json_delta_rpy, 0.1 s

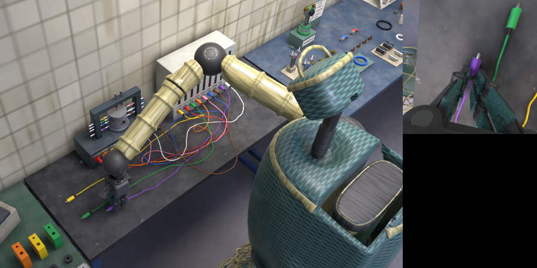R 554 357 857, 0 2 -100, 100 -8 0, 12. Base. Camera -266 881 2312, 44 -51 -74, -70 -71 7

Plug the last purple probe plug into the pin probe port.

{"arm": {"position": {"x": 17.7, "y": -11.9, "z": 12.0}, "rotation": {"roll": 0.0, "pitch": -0.1, "yaw": -6.7}, "grip": 0.05}}
